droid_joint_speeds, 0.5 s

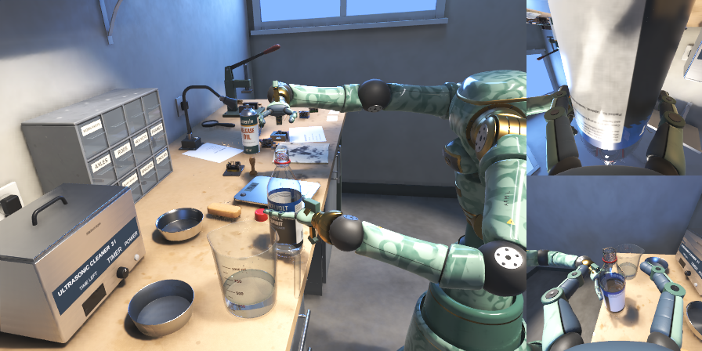R joints 100 -15 -45 7 128 -82 10, 515 155 277, -17 98 -12, 98 18 0, 52, tips 0 -32 96, 0 31 97. L joints 15 60 -11 103 -47 20 19, 484 255 119, 82 -58 0, 58 82 0, 83, tips 0 50 96, 0 -50 97. Torso joints 335. Camera 312 976 519, 26 -88 -41, -96 -25 -7

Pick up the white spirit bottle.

[-0.29, 0.42, -0.29, 1.01, -0.11, 0.46, 0.60, 0.37, 0.000, 0.000, 0.000, 0.000, 0.000, 0.000, -0.01, -0.01, 0.00, -0.01, 0.00, 0.01, -0.01, 0.09, 0.000, -0.013, 0.001, 0.000, 0.013, 0.001, 0.005]
